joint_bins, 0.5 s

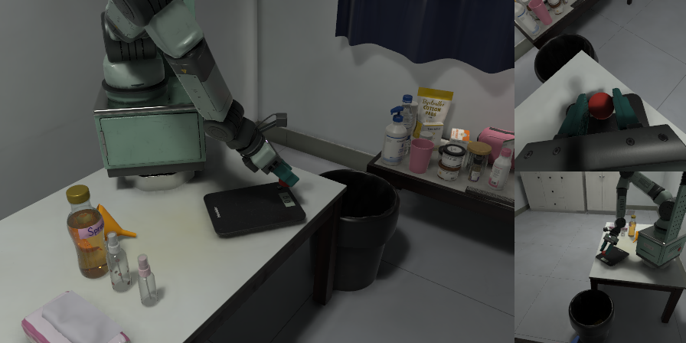R joints -9 59 34 136 -28 -27 133, 212 315 509, -9 67 -74, 99 13 0, 40. Camera 1146 102 1099, -84 13 -52, 15 99 -1

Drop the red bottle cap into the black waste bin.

115 124 130 127 144 123 131 82
